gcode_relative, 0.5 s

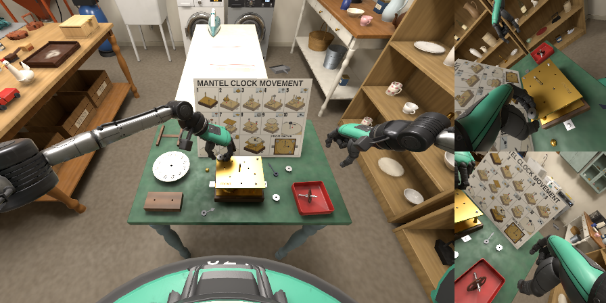R 428 -328 1035, 1 1 -100, 97 26 1, 39, tips 15 9 124, 15 84 125, 6 43 74, -10 41 66, -21 39 60. L 464 26 968, 0 1 -100, -8 100 1, 25, tips 15 -25 124, 24 -65 125, 6 -66 125, -10 -43 56, -22 -42 51. Base. Head 0 52. Camera 76 1 1488, 62 0 -78, 0 -100 0

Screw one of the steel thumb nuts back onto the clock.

T1 G91 G1 X0.0 Y0.0 Z0.0 A0.0 B0.0 C0.0 S39.2
T2 G91 G1 X-0.2 Y0.1 Z0.2 A0.0 B-0.5 C48.0 S28.8
T2 M100 (thumb) -0.2 -1.2 0.0
T2 M100 (index) 0.0 -1.1 0.0
T2 M100 (middle) 0.0 -1.8 -0.1
T2 M100 (ring) 0.1 1.9 2.2
T2 M100 (little) 0.0 1.4 1.4
